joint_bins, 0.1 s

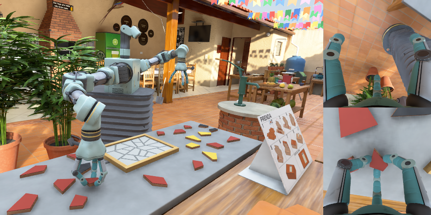R joints 98 109 -107 59 -117 97 63, 110 -800 32, 0 0 -100, 79 61 0, 30, tips 0 -22 146, 20 12 147, -20 11 146. L joints 116 58 -93 119 -112 124 -56, 391 279 253, 0 0 -100, 26 -97 0, 142, tips 0 82 147, 71 -41 147, -71 -41 147. Torso joints 310. Base. Camera 370 -1457 454, -6 97 -23, 100 8 6

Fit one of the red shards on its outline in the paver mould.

126 137 136 155 120 135 137 26 128 128 128 128 128 128 128 128 128 129 128 128 127 128 129 127 255 128 128 128 128 128 128 128 128 128 126 128 128 128
